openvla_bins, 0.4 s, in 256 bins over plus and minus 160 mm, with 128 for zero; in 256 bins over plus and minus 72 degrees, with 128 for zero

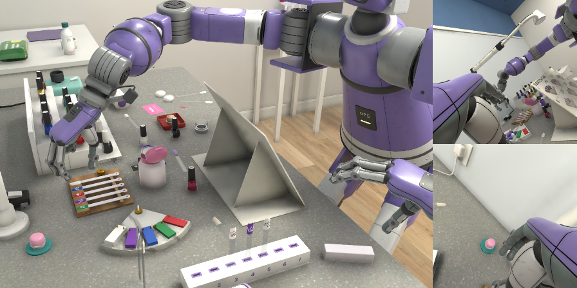R -290 52 886, -1 88 48, -76 31 -57, 40, tips 15 19 124, 24 74 126, 6 75 125, -10 40 66. L 241 89 678, -51 41 76, 63 77 1, 96, tips 15 12 123, 21 -106 124, 4 -106 125, -13 -107 122. Base. Camera 613, 1 -88 -48

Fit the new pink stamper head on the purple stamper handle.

128 128 128 128 128 128 106 128 128 128 128 128 128 128 128 128 128 128 128 128 128 128 128 128 128 255 128 128 128 128 128 128 128 128 128 128 128 128 131 131 128
